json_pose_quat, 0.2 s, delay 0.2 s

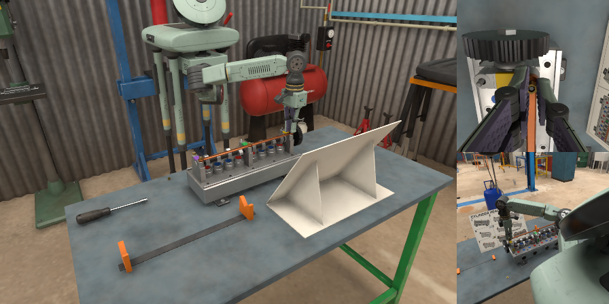R 744 73 183, 0 0 -100, 100 0 0, 7. Base. Camera 1553 -668 652, -77 44 -47, 51 86 -3
{"arm": {"position": [0.744, 0.073, 0.183], "rotation": [0.001, 0.708, 0.706, 0.002], "gripper": 0.007}, "base": [0.000, 0.000, 0.000]}

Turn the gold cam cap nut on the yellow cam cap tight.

{"arm": {"position": [0.744, 0.073, 0.184], "rotation": [0.002, 0.709, 0.705, 0.001], "gripper": 0.015}}
